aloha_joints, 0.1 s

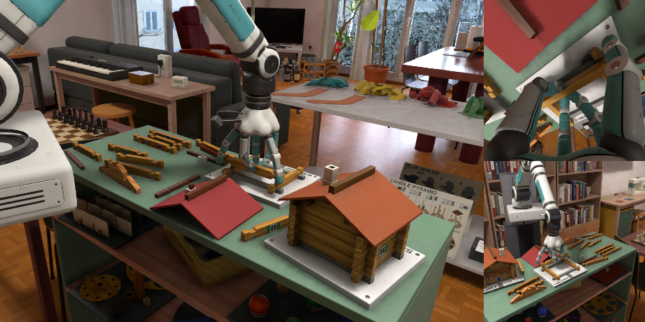R joints -8 39 99 0 43 -12, 607 81 64, -1 0 -100, 94 35 -1, 9, tips 0 -13 145, 89 -29 145, 7 11 145, -7 10 145, -89 -29 145. Torso joints 722. Base. Camera 87 -694 470, 49 78 -39, 85 -52 3
[-0.146, 0.672, 1.724, -0.001, 0.754, -0.212, 0.06, 0.000, -0.013, 0.145, 0.089, -0.029, 0.145, 0.007, 0.011, 0.145, -0.007, 0.010, 0.145, -0.089, -0.029, 0.145, 0.722, 0.000, 0.000, 0.000]

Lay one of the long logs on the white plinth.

[-0.146, 0.671, 1.725, -0.002, 0.753, -0.211, 0.00, 0.000, 0.007, 0.133, 0.089, -0.029, 0.145, 0.001, -0.004, 0.136, -0.001, -0.005, 0.135, -0.090, -0.029, 0.145, 0.722, 0.000, 0.000, 0.000]
